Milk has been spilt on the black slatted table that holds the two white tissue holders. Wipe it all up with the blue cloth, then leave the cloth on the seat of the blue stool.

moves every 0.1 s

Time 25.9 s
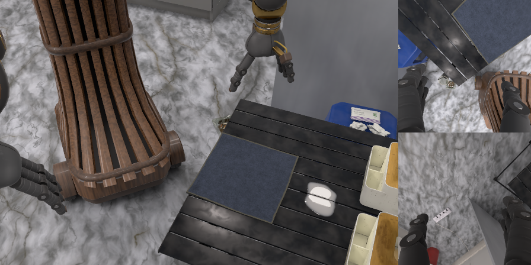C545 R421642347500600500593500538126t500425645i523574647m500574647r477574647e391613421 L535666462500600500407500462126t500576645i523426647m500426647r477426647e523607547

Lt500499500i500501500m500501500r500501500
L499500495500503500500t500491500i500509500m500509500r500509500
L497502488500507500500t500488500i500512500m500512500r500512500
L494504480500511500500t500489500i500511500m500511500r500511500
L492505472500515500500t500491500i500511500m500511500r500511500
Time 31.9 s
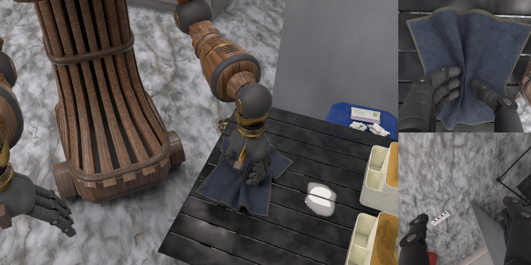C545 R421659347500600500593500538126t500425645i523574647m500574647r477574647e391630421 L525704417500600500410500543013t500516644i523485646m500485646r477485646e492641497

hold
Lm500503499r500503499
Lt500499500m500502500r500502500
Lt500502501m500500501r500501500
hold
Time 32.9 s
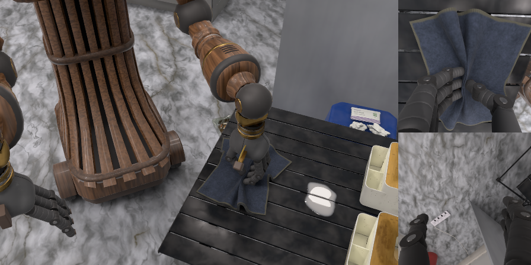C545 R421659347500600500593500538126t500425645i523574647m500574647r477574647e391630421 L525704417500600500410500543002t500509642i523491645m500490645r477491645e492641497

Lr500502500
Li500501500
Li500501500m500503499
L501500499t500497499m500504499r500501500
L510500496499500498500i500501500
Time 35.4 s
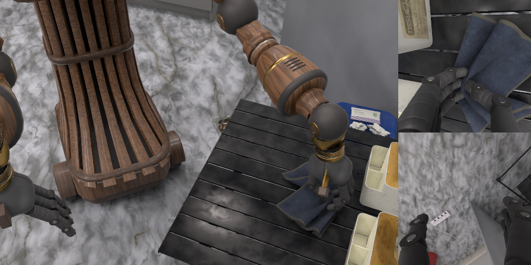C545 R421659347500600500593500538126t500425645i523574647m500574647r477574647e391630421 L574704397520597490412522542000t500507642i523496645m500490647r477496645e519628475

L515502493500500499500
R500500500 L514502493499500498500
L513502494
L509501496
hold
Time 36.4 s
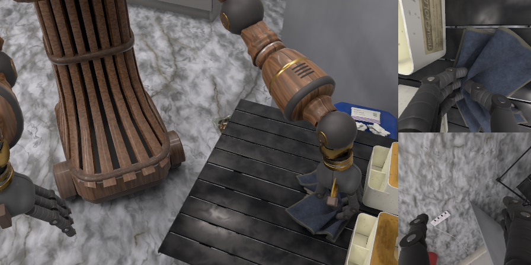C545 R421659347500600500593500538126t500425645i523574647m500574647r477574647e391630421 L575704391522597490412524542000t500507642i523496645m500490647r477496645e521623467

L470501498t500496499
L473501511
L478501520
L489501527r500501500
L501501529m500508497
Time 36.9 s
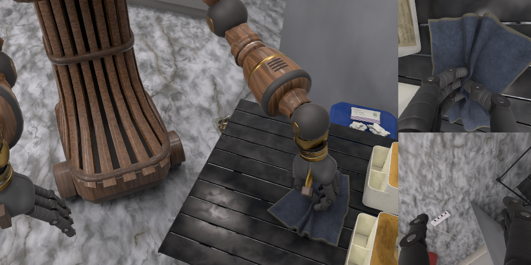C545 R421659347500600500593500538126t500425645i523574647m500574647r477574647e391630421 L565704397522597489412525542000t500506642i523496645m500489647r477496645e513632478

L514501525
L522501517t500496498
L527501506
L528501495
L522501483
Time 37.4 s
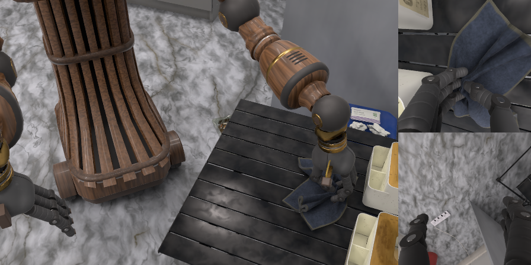C545 R421659347500600500593500538126t500425645i523574647m500574647r477574647e391630421 L576704403522597489412524542000t500506642i523496645m500489647r477497645e521630481

L513501475
L500501472
L489501473
L478500480t500496499
L472501490
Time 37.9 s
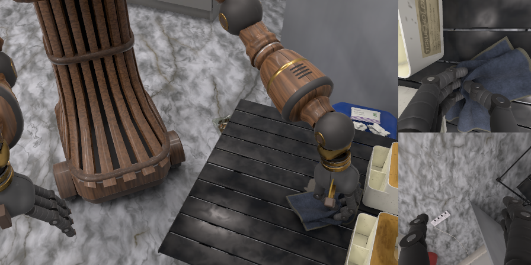C545 R421659347500600500593500538126t500425645i523574647m500574647r477574647e391630422 L574704390522597490412524542000t500506642i523496645m500489647r477497645e520623467

L472501503
L474501515i500501500
L483501524
L494501529m500509497
L507501528r500501500
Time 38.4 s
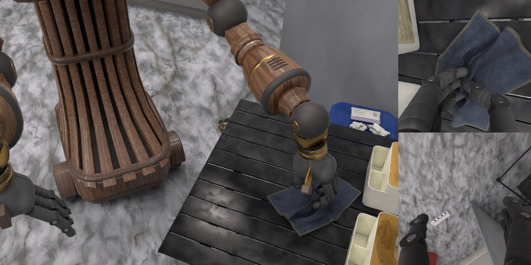C545 R421659347500600500593500538126t500425645i523574647m500574647r477574647e391630421 L565704400522597489412525542000t500506642i523497645m500489648r477497645e513632479

L517501524
L525501513t500496498
L529501503
L527501491
L520501480
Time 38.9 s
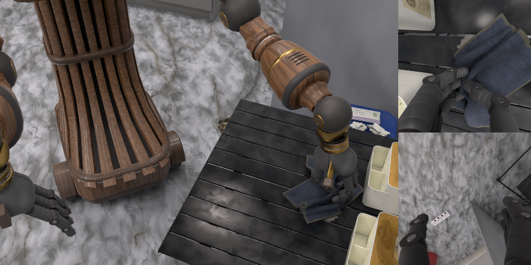C545 R421659347500600500593500538126t500425645i523574647m500574647r477574647e391630421 L577704403522597489412524542000t500506642i523497645m500489648r477498645e521629480

L509501474
L497501472
L485501476
L475501482
L471501495
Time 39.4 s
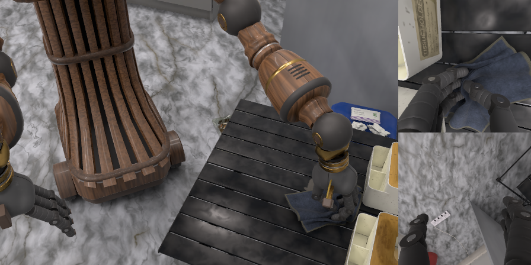C545 R421659347500600500593500538126t500425645i523574647m500574647r477574647e391630422 L573704390522597490412524542000t500506642i523497645m500489648r477498645e519624467

L472501507
L478501518
L486499526
L497493529
L506485528
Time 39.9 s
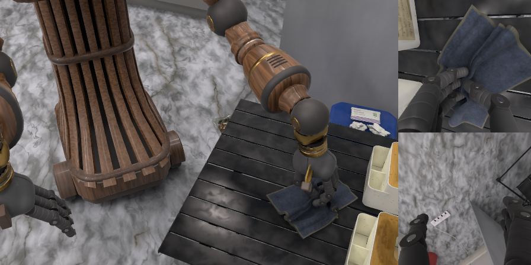C545 R421659347500600500593500538126t500425645i523574647m500574647r477574647e391630421 L566702401522597489412524542000t500506642i523497645m500489648r477498645e513633481

L511477525
L514472524501499502500
L518468528503496506500
L522467533504494510500
L524467536505493512500
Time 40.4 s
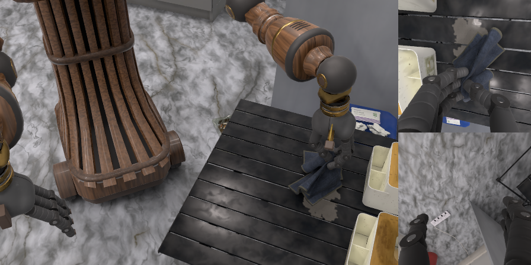C545 R421659347500600500593500538126t500425645i523574647m500574647r477574647e391630421 L575686417512599494408514537000t500506642i523497645m500489648r477498645e525631495

L524469536505493512500
L519475529504494509500
L513482520503496506500
L507490510502498504500
hold
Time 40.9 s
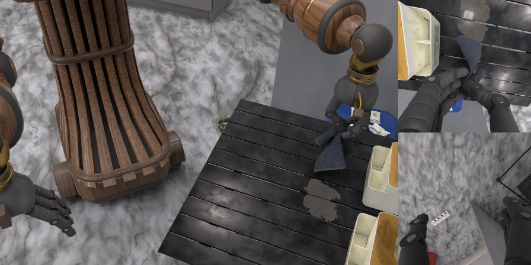C545 R421659347500600500593500538126t500425645i523574647m500574647r477574647e391630421 L582676429500600500405500530000t500506642i523497645m500489648r477498645e539623503

L500500501
hold
hold
hold
hold
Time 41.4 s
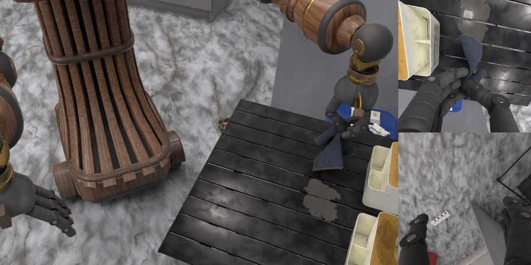C545 R421659347500600500593500538126t500425645i523574647m500574647r477574647e391630421 L582676429500600500405500530000t500506642i523497645m500489648r477498645e540623503

hold
hold
hold
hold
hold
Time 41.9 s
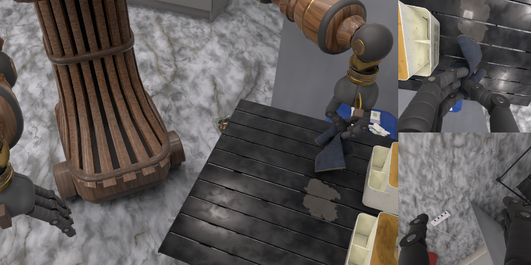C545 R421659347500600500593500538126t500425645i523574647m500574647r477574647e391630421 L582676429500600500405500530000t500506642i523497645m500489648r477498645e539623503

hold
hold
hold
hold
hold
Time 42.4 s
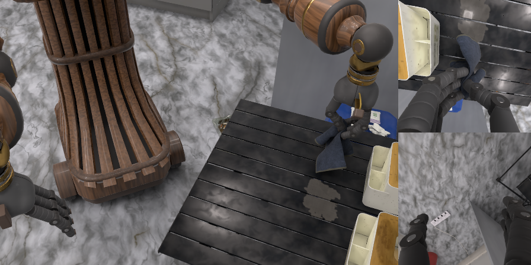C545 R421659347500600500593500538126t500425645i523574647m500574647r477574647e391630421 L582676429500600500405500530000t500506642i523497645m500489648r477498645e539623503

hold
hold
hold
hold
L504500507500496500500
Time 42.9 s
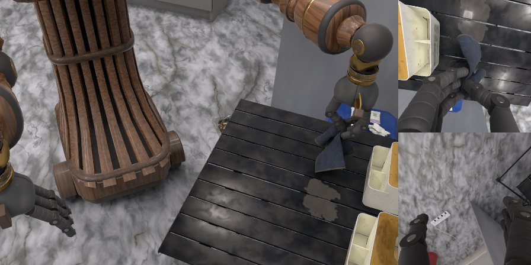C545 R421659347500600500593500538126t500425645i523574647m500574647r477574647e391630421 L582677429500600500404500529000t500506642i523497645m500489648r477498645e539623503

L509501515500492500500
L514501523500487500500
L518501528499484500500
L519501530499482500500
L519501531500482500500
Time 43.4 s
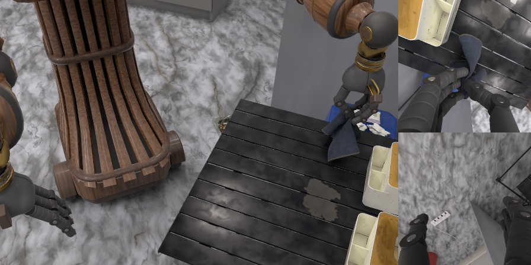C545 R421659347500600500593500538126t500425645i523574647m500574647r477574647e391630421 L591677443500600500400500501000t500506642i523497645m500489648r477498645e546617516

L519502531500482500500
L519503531500482500500
L519504531500482500500
L518506530500483500500
L518509530500483500500
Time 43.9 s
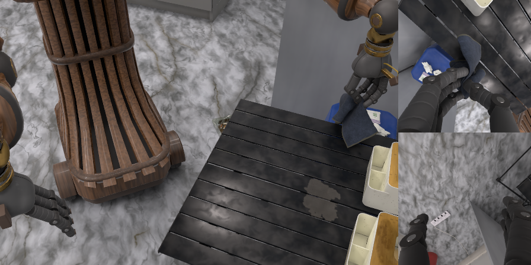C545 R421659347500600500593500538126t500425645i523574647m500574647r477574647e391630421 L600680459500600500404500471000t500506642i523497645m500489648r477498645e552607529

L518512530500482500500
L520516531500482500500
L521521533500482500500
L520525533500482500500
L519528531500483499500
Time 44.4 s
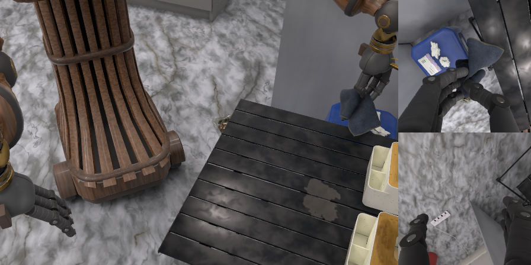C545 R421659347500600500593500538126t500425645i523574647m500574647r477574647e391630421 L612692478500600500422499437000t500506642i523497645m500489648r477498645e553604534

L518529530501483499500
L517528528501484500500
L514522522500487500500
L509516516500491499500
L504508508
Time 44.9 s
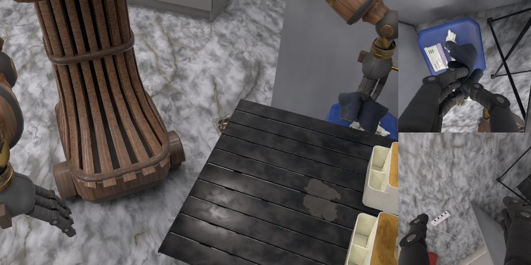C545 R421659347500600500593500538126t500425645i523574647m500574647r477574647e391630421 L619704490500600500439500421000t500506642i523497645m500489648r477498645e552608528

hold
hold
hold
hold
hold
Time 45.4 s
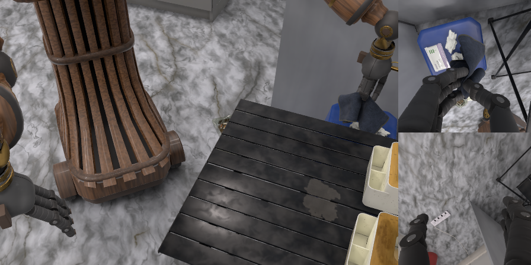C545 R421659347500600500593500538126t500425645i523574647m500574647r477574647e391630421 L619704490500600500439500421000t500506642i523497645m500489648r477498645e552608528

L501499501
hold
hold
L500499499
hold
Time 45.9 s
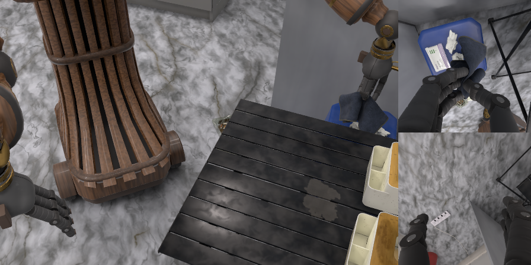C545 R421659347500600500593500538126t500425645i523574647m500574647r477574647e391630421 L619704490500600500439500421000t500506642i523497645m500489648r477498645e552608528

hold
hold
hold
hold
hold
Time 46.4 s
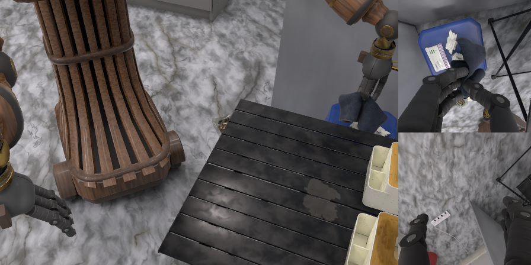C545 R421659347500600500593500538126t500425645i523574647m500574647r477574647e391630421 L619704490500600500439500421000t500506642i523497645m500489648r477498645e552608528

hold
hold
hold
hold
hold
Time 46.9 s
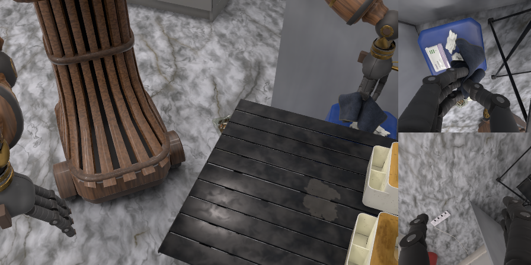C545 R421659347500600500593500538126t500425645i523574647m500574647r477574647e391630421 L619704490500600500439500421000t500506642i523497645m500489648r477498645e552608528

hold
hold
hold
hold
hold
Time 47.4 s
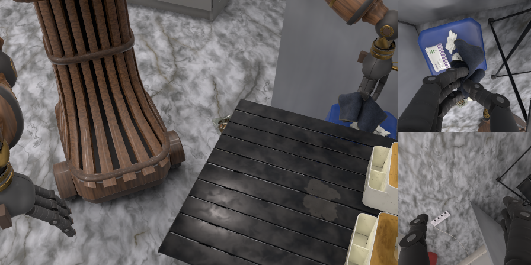C545 R421659347500600500593500538126t500425645i523574647m500574647r477574647e391630421 L619704490500600500439500421000t500506642i523497645m500489648r477498645e552608528

hold
hold
L500501501
L500509501499500498500
L499518500499500495500
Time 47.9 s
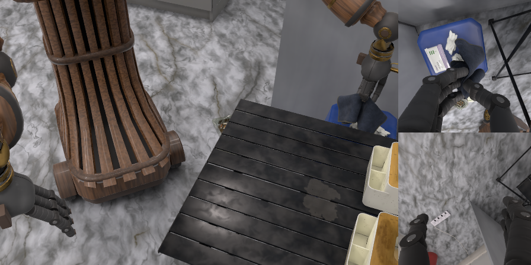C545 R421659347500600500593500538126t500425645i523574647m500574647r477574647e391630421 L619707490502600500439501421000t500506642i523497645m500489648r477498645e551609528

L498523500499500493500
L499524500499500492500
L499525500499500492500
L499525500499500493500
L500525501499499493500
